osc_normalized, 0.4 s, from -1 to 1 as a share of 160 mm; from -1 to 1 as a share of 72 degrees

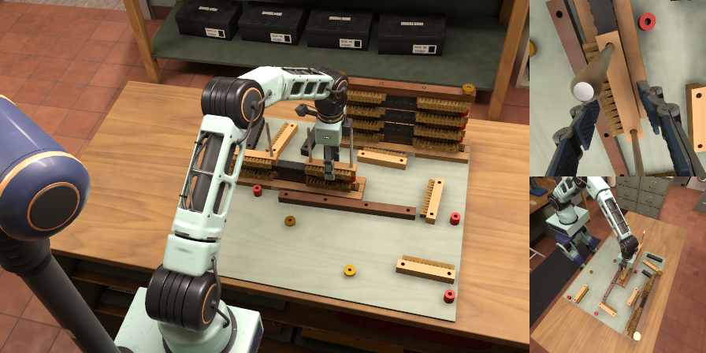R 609 -143 940, 0 0 -100, 100 0 0, 52. Base. Camera -403 -382 2131, 60 26 -76, 27 -96 -11

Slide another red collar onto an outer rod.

[0.000, -0.001, 0.435, 0.000, -0.001, -0.126, 0.24, 0.000, 0.000, 0.000]
